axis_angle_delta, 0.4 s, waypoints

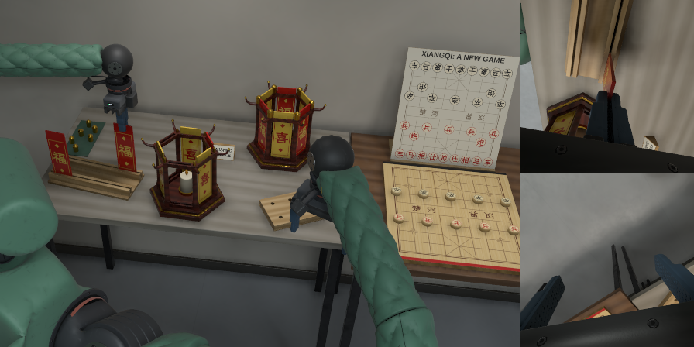R 499 -434 299, 0 -1 -100, 0 100 -1, 110. L 699 278 189, 0 0 -100, 96 26 0, 3. Base. Camera -432 -790 1256, 68 37 -63, 51 -86 4

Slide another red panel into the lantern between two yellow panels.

right position: 0.0 0.0 0.0
left position: -0.2 -1.2 15.8; rotation: 0.12 -0.33 0.93 0.2; gripper: 0.0
base: 0.0 0.0 0.0
